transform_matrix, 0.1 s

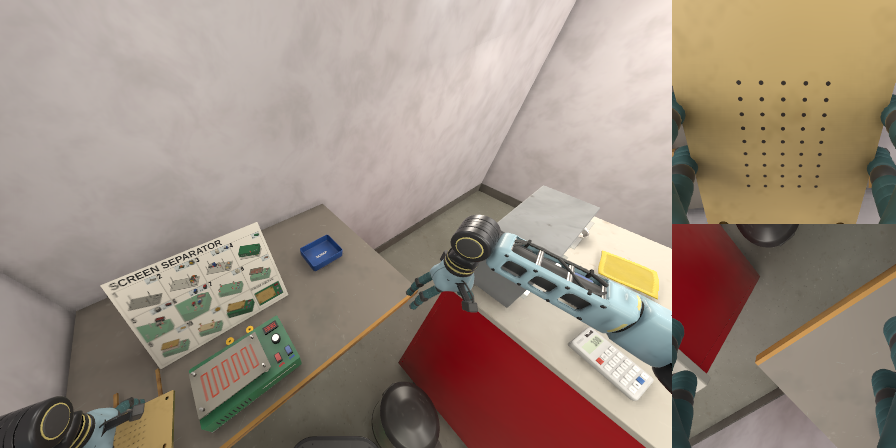R 418 -257 255, 0 0 -100, 0 100 0, 112, tips 19 -66 131, 19 66 131, -19 66 131, -19 -66 131. L 165 444 119, 0 0 -100, -90 -44 0, 107, tips 18 61 131, 19 -62 131, -19 -63 131, -19 61 132. Base. Head 0 43. Camera 135 1 776, 73 0 -68, 0 -100 0
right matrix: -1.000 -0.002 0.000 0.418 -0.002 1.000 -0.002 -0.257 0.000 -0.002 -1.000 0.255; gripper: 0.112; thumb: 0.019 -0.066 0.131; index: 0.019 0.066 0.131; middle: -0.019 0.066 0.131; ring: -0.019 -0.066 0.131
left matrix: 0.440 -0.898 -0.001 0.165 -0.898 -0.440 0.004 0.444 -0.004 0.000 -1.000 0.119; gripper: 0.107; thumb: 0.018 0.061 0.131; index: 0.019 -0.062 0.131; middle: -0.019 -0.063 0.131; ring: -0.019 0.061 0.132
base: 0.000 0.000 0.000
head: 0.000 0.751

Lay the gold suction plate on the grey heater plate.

right matrix: -1.000 -0.002 0.001 0.418 -0.002 1.000 -0.001 -0.257 -0.001 -0.001 -1.000 0.255
left matrix: 0.467 -0.884 -0.003 0.177 -0.884 -0.467 0.003 0.432 -0.004 0.001 -1.000 0.131; gripper: 0.092; thumb: 0.018 0.027 0.134; index: 0.019 -0.010 0.131; middle: -0.019 -0.011 0.132; ring: -0.019 0.012 0.132
